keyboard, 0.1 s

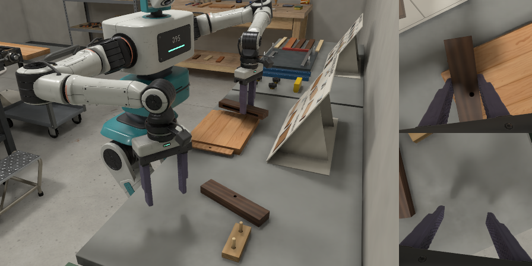R -91 526 660, 0 100 0, -86 0 -51, 80. L 175 538 1189, 0 100 -1, -62 -1 -78, 44. Base. Camera 602, -1 48 88, 100 2 0

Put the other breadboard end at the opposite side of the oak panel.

L> x10 B 0 0 3.1
